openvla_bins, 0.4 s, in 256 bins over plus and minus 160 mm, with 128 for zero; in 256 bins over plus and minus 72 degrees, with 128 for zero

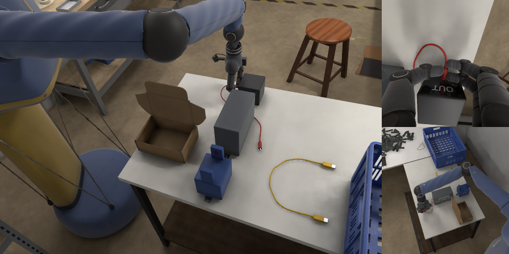R 185 -173 1261, 12 65 75, 32 -74 59, 4, tips 0 -15 158, 15 11 161, -15 12 161. Base. Camera 894, -12 -65 -75

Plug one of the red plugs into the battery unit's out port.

131 129 127 128 128 128 0 128 129 127 128 126 127 128 126 127 128 128 128
